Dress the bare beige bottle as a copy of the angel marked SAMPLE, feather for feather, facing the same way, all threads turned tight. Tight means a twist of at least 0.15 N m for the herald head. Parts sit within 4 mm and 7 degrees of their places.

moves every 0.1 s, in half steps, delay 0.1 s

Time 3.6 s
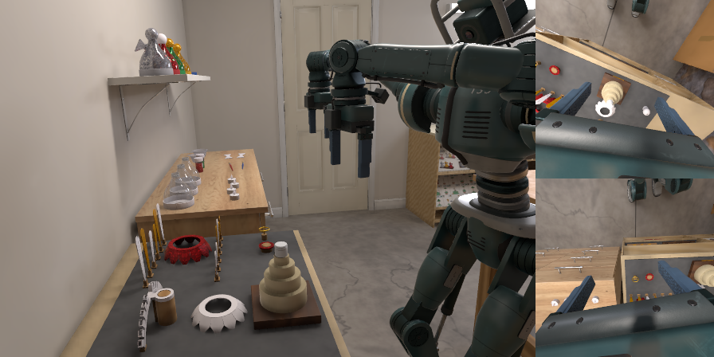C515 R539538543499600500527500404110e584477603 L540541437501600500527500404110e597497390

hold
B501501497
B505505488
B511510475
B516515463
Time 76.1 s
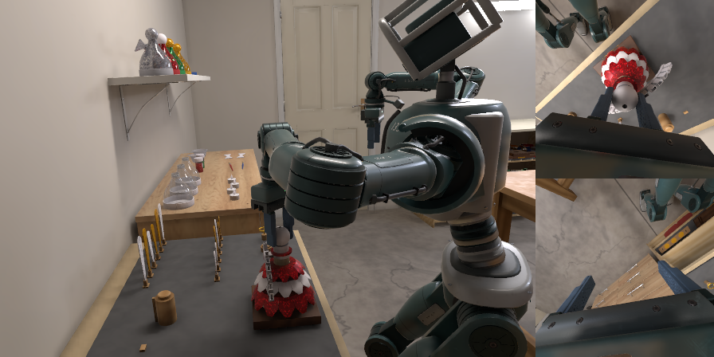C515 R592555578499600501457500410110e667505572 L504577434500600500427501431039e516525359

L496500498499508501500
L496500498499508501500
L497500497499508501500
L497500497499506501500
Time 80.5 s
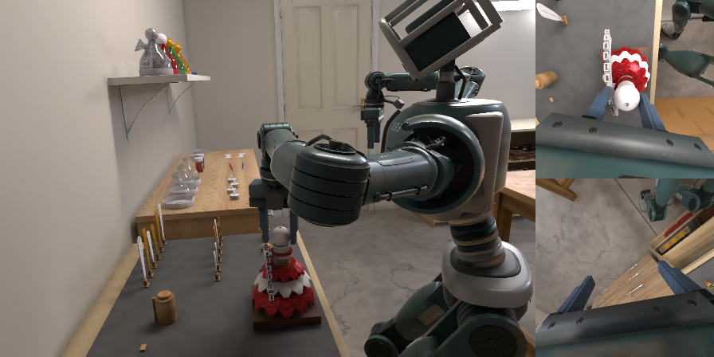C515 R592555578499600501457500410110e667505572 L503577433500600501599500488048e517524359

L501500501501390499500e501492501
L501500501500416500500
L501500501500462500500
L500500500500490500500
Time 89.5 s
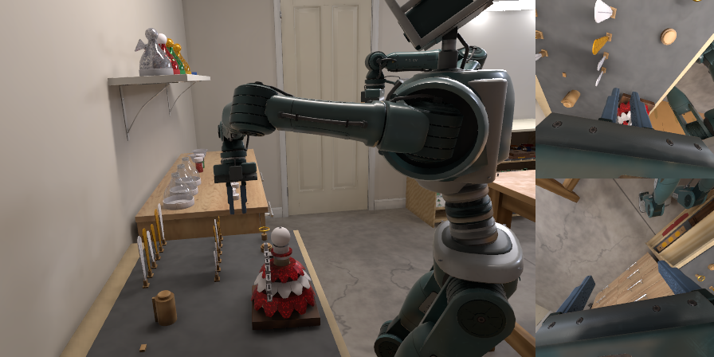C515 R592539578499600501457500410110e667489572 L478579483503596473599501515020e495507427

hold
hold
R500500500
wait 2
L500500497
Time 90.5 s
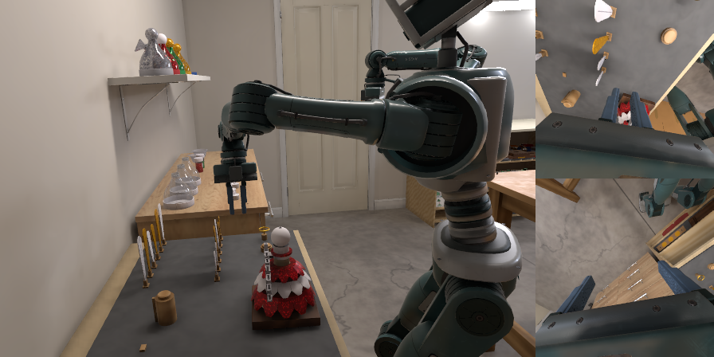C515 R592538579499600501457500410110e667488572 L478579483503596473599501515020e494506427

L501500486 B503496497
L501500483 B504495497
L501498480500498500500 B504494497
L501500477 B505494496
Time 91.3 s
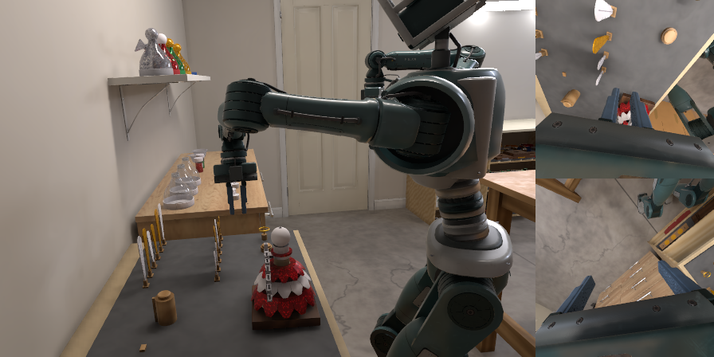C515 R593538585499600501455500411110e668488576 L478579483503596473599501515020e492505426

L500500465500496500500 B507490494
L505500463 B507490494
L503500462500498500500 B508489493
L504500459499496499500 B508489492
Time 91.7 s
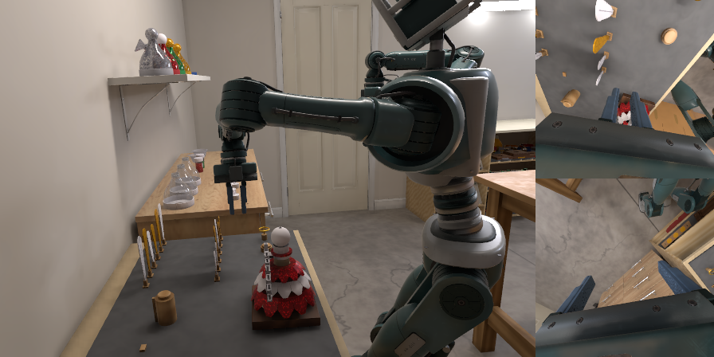C515 R595538590499600501454500411110e669488580 L478579483503596473599501515020e490505426

L504500456 B509488492
L504500453500496500500 B509488492
L504500453 B509487492
L504500453500496500500 B509487492
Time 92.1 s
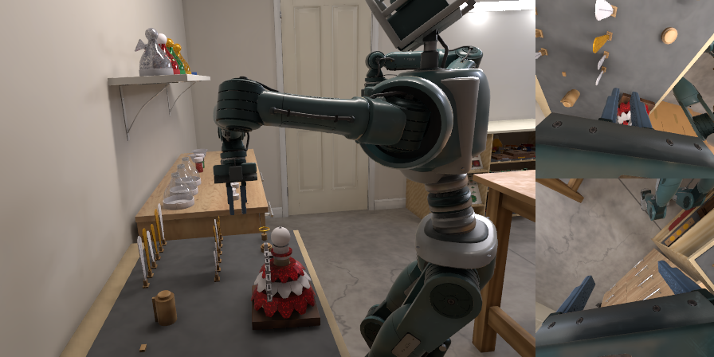C515 R597538597499600501451500413110e671488584 L478579482503596473599501515020e488504426

L505500452 B510487492
L504500451499496499500e509494457 B510487491
L503500449 B510486491
L504500451500496500500 B510486491
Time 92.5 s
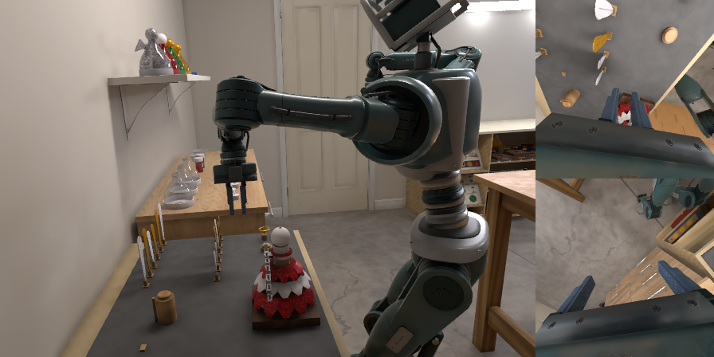C515 R599538604499600501449500414110e673488590 L478579482504596473599500515020e488504426

L506500449 B510486491
L504500448500496500500 B510486491
L504500448500496500500 B510485491
L506500449500496500500 B510485491
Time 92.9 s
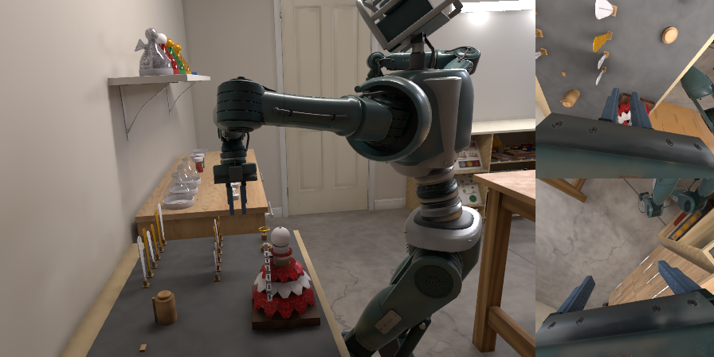C515 R601538611499600501447500415110e675488595 L478579482503596474599501515020e488505425

L506500449500496500500 B511486491
L504500448499496501500 B511486491
L504500448499496499500 B510486490
L504500451499496499500 B510486491
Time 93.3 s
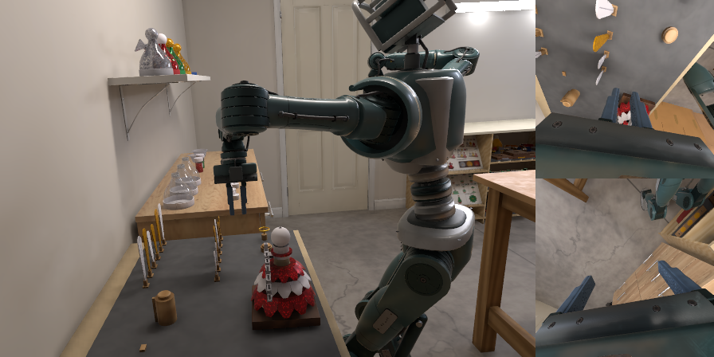C515 R604538619499600501445500417110e677488601 L478579482503596473599501515020e490506425

L504500451500496500500 B510486491
L504500451 B510486491
L504500451500496500500 B510487491
L505500452 B509487492
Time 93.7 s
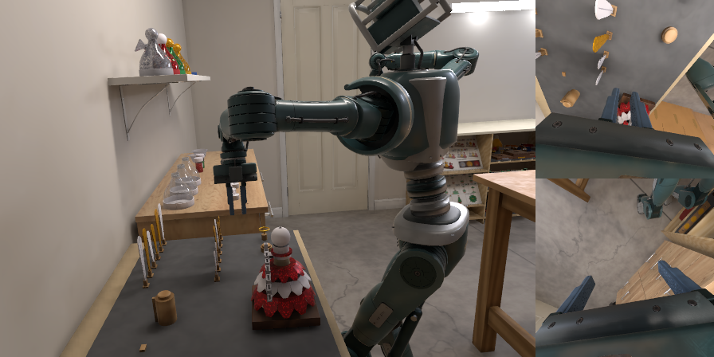C515 R607538626499600501442500418110e679488606 L478579482503596474599501515020e493509425

L505500455499496501500 B509487492
L504500456 B509488492
L502500458499496499500 B509488492
L504502459 B508489493
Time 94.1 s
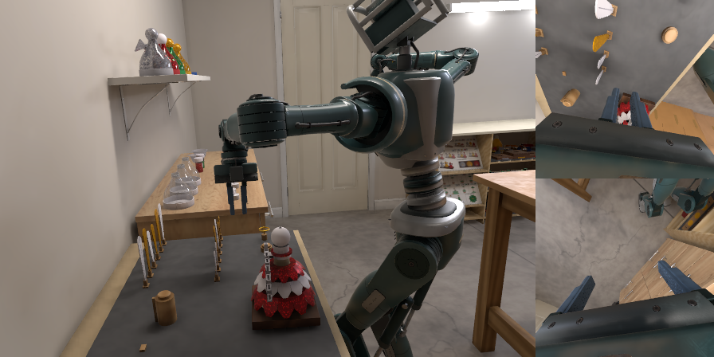C515 R610538632499600501440500420110e682488611 L478579482503596473599501515020e497513425

L505500461500498500500 B508489493
L503500462500498500500 B507490493
L500500465500496500500 B507490494
L502500469 B507491494
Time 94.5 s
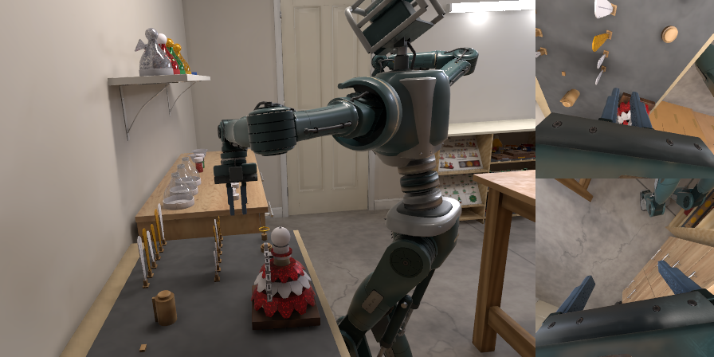C515 R612538638499600501439500421110e684488615 L478579482504596473599500515020e502517426

L503500470 B506491495
L502500472500498500500 B506492495
L503500473 B505493495
L503500476499498501500 B505494495
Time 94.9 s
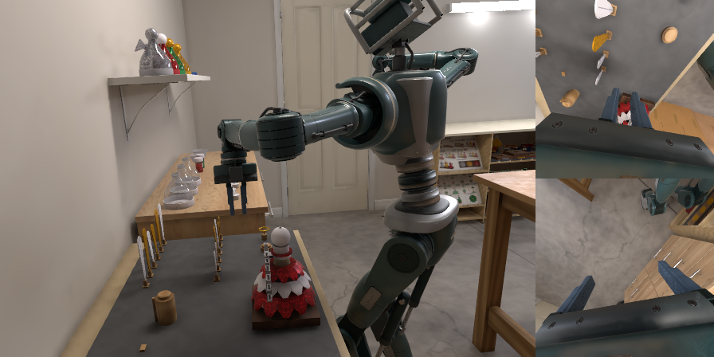C515 R614538642499600501438500422110e685488618 L478579482504596474599500515020e506520427

L503500479 B504494496
L502500482500498500500e518516490 B504495497
L501500486 B503496498
L499500487 B502497498
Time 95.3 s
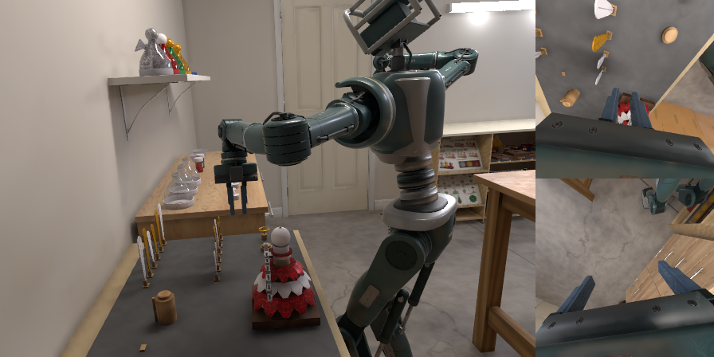C515 R616538645499600501437500423110e687488620 L478579482503596473599501516020e509522429

L501500489 B502497498
L502500493
B501499499
L499502499
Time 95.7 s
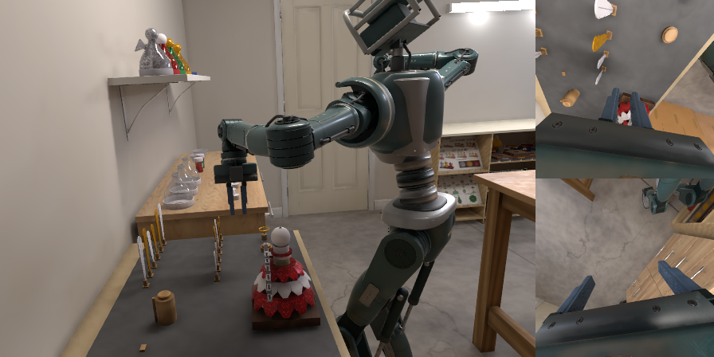C515 R616538646499600501436500423110e687488621 L478579482503596473599501515020e510524429

hold
hold
L479510540494502500500
L459520580487502498500
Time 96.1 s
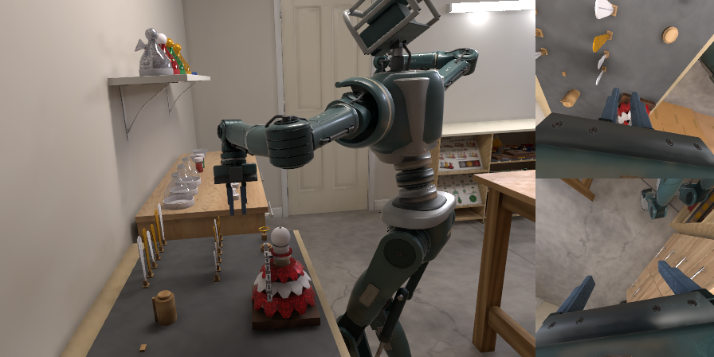C515 R616538646499600501436500423110e687488621 L477579482503596473599501515020e510524429

L448526598485504498500
L450530596485504498500
L451532592486504496500
L450536591487504498500
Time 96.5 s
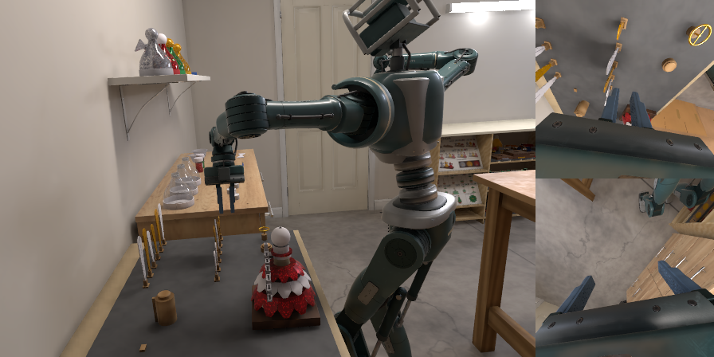C515 R616538646500600501436500423110e687488621 L467585502504592462599500512020e489512452

L455544578487504498500
L463548560489504499500
L478532533494502500500
hold
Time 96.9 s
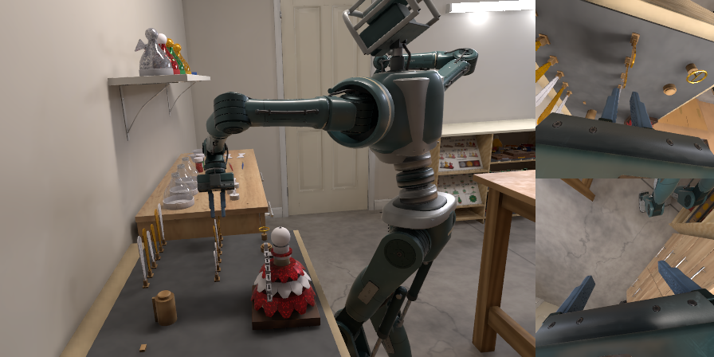C515 R616538646500600501436500423110e687488621 L458594517505588453600500510020e479512477

hold
hold
hold
hold
L500514494
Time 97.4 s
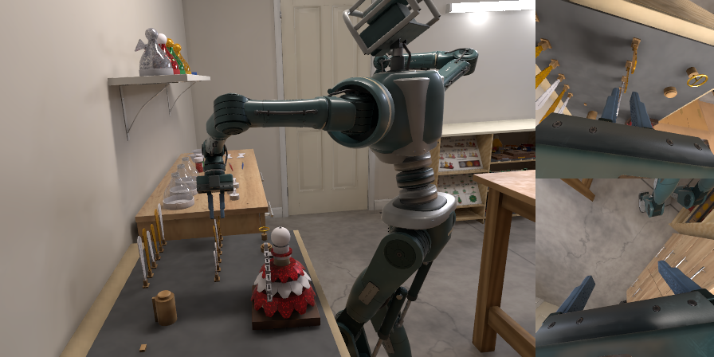C515 R616538646500600501436500423110e687488621 L458595518505588453600500510020e479513480

L502526490
L502532487
L502530490
L500520494
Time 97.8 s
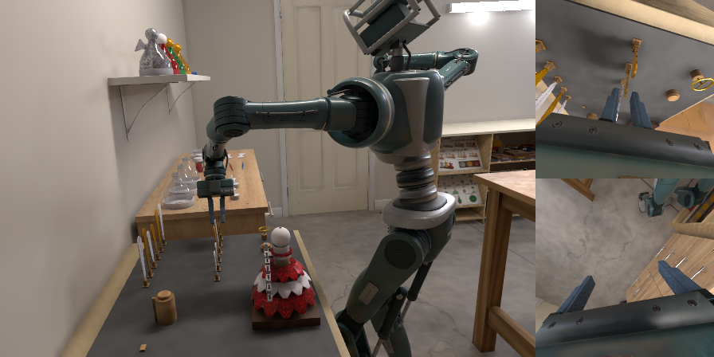C515 R616538646499600501436500423110e687488621 L458599516505588453600500510020e479515479

hold
hold
L500498500500502500480
hold
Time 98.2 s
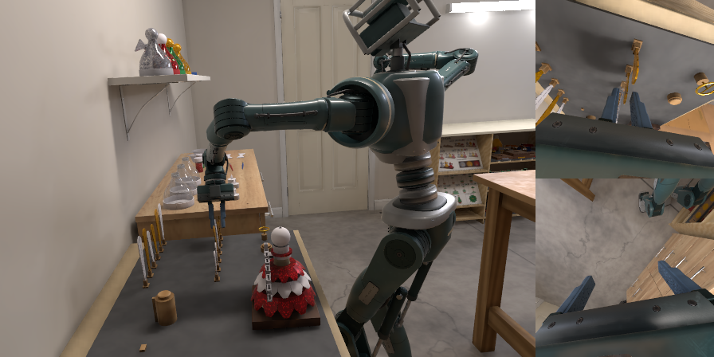C515 R616538646499600501436500423110e687488621 L458601515505588453600500510020e479516479

L500500500
hold
hold
hold
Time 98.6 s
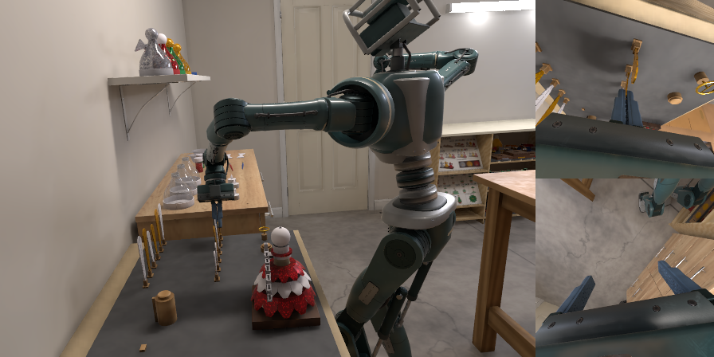C515 R616538646499600501436500423110e687488621 L458601515504588453600500509001e479516479

L501482499
L501460499
L500442500
L501432499
